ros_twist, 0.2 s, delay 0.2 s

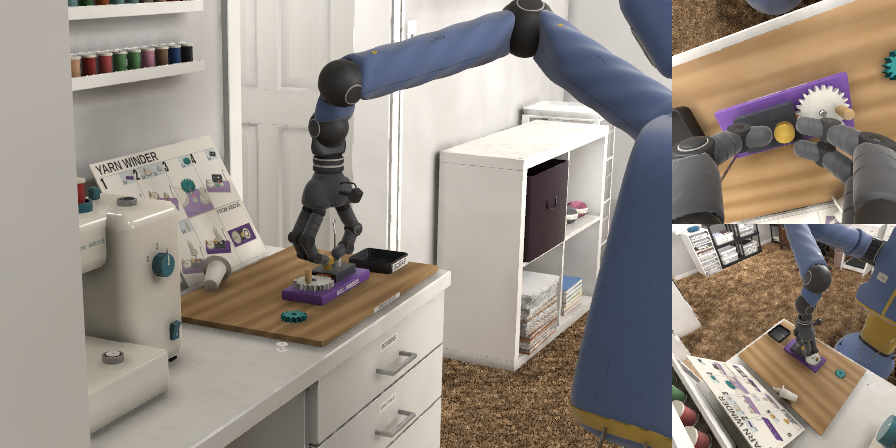R 773 22 856, 1 0 -100, 12 99 0, 26, tips 0 -25 159, 15 23 160, -15 23 160. Camera -576 1587 1426, 63 -74 -23, -76 -65 0

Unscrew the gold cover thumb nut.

twist: {linear: {x: -0.001, y: 0.002, z: -0.008}, angular: {x: 0.00, y: 0.00, z: -1.86}}
gripper: {position: 0.021}
thumb: {thumb_x: 0.000, thumb_y: 0.021, thumb_z: 0.003}
index: {index_x: 0.000, index_y: -0.019, index_z: 0.001}
middle: {middle_x: 0.000, middle_y: -0.013, middle_z: 0.006}
